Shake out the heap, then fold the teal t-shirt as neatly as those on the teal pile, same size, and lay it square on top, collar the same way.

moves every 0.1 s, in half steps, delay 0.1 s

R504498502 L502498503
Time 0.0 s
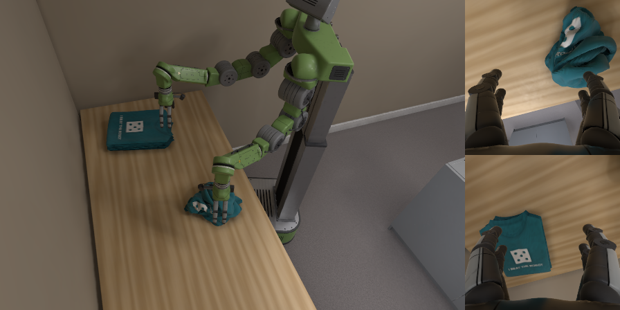C548 R445761547500600500500500400126t518426647i518574647m482574647r482426647e516713577 L514775427500600500500500600126t518574647i518426647m482426647r482574647e565729483

R509498511499500503500 L496498505
R517496522500500504500 L485498511
R530496541499500507500 L469498518
R540494558499500510500 L453498527
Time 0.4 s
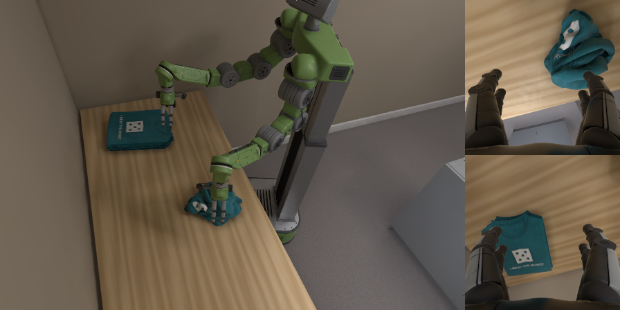C548 R447761550498600500500500400126t518426647i518574647m482574647r482426647e517716578 L512775428500600500500500600126t518574647i518426647m482426647r482574647e564729483

R550494573501500513500 L441496533
R556492579501500513500 L434496537
R558492582501500513500 L431496537
R556492583501500513500 L430496535
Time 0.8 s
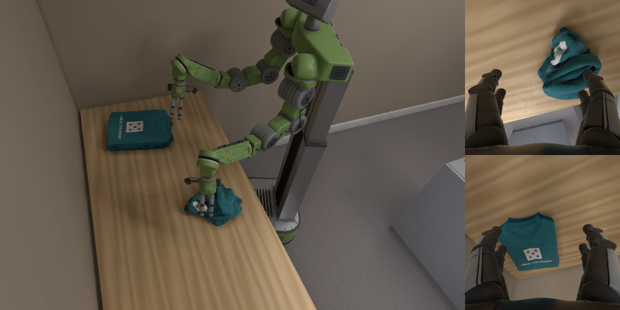C548 R457760564488599499500499400126t518426647i518574647m482574647r482426647e530728586 L499775435501600500500500600126t518574647i518426647m482426647r482574647e558727483

R555494581502500515500 L430496535
R557494580502500515500 L430498535
R553494578502500512500 L435498535e456496500
R551494574501500511500 L438496533
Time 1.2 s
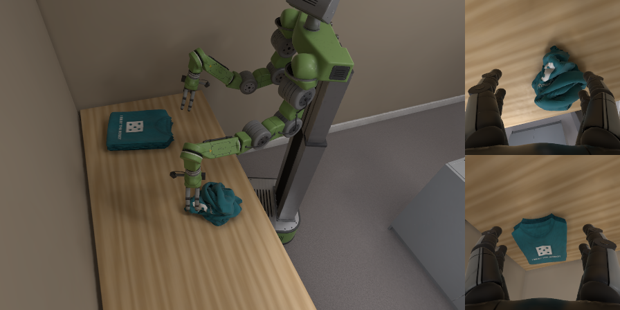C548 R468758580476597499500499400126t518426647i518574647m482574647r482426647e545738595 L484775442501600500500500600126t518574647i518426647m482426647r482574647e549724483

R542496561500500509500 L450496529
R532496549501500506500 L462496522
R519498530502500503500 L479498512
R510498513 L492498507
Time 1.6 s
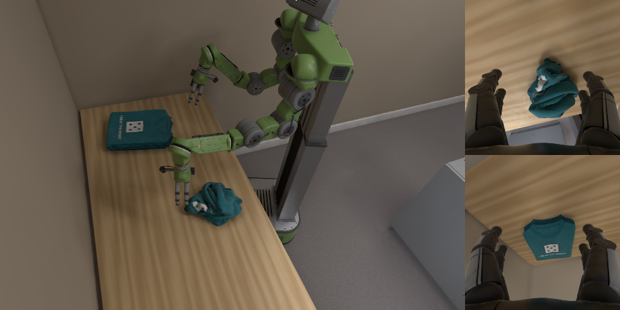C548 R476757591469595499501500400126t518426647i518574647m482574647r482426647e556743601 L474774447501600500500500600126t518574647i518426647m482426647r482574647e542722483

Re518478504
R503500501500502500500 L503498501
hold
hold
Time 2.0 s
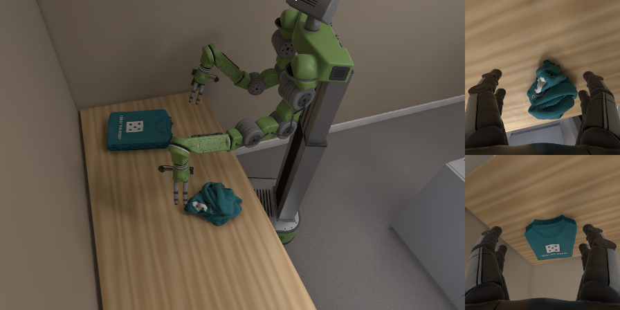C548 R476757592469595500500500400126t518426647i518574647m482574647r482426647e557743602 L474775447500600500500500600126t518574647i518426647m482426647r482574647e541722483

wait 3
R504498502 L504496502
hold
hold
L504500502t500499500i500501500m500501500r500499500
L504510507t500494500i500506500m500506500r500494500
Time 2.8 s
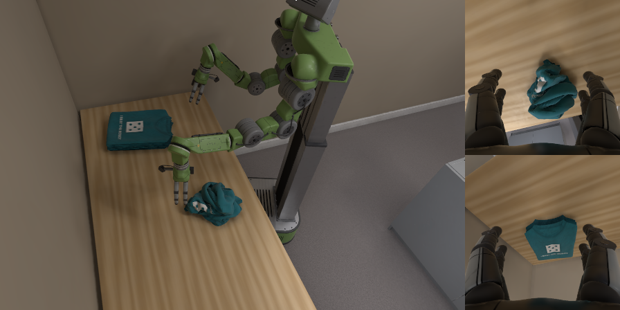C548 R476757592469595500500500400126t518426647i518574647m482574647r482426647e557743602 L474774447500600500500500600126t518574647i518426647m482426647r482574647e541722483

L505520509t500488500i500512500m500512500r500488500
L505536513i500509500m500509500r500491500
L505546518t500494501i500510502m500510502r500490502
L506558519t500504500i500501500m500501500r500499500
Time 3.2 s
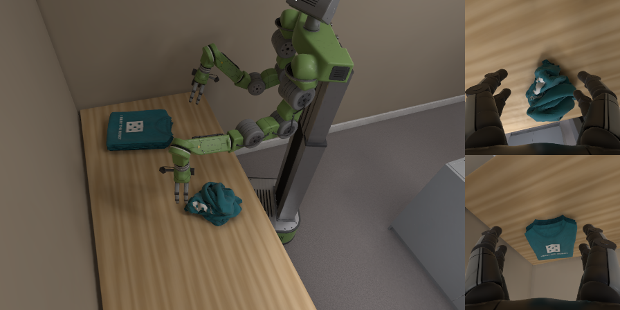C548 R476757592469595500500500400126t518426647i518574647m482574647r482426647e557743602 L474779448500600500500500600110t518563647i518437647m482437647r482563647e542725484

L507562517t500501499i500501499m500501499r500499499
L506564515t500499499
L507564512t500496500i500504500m500504500r500496500
L508566509t500485502i500520502m500520502r500480502
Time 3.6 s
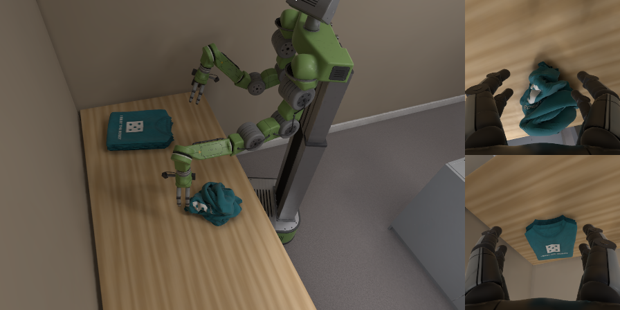C548 R476757592469595500500500400126t518426647i518574647m482574647r482426647e557743602 L475791452500600500500500600108t518563646i518439647m482439647r482561647e544731486

L507566508t500499500i500499500m500499500r500501500
L506564506
L506564503
L505560502
